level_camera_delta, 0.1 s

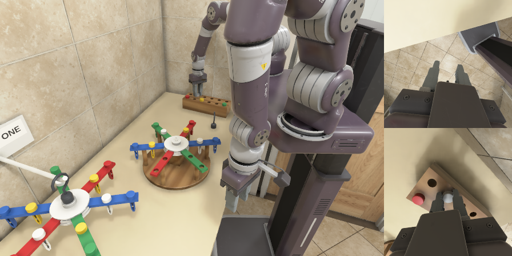R 38 585 1222, 0 100 -1, 87 0 49, 23. L 120 478 375, 1 100 0, 72 -1 70, 38. Base. Camera 1465, 0 56 83, 100 -1 0

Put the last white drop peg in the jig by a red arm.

R499474500500500500477 L500500500500500500500 B500500500
